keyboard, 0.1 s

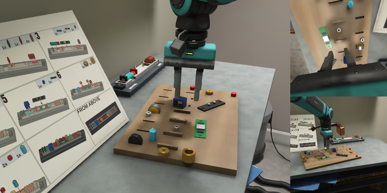R 102 275 643, 0 100 0, -97 0 22, 34. Camera 358, 0 40 92, 100 -1 0

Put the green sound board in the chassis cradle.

> d4 f9 s8
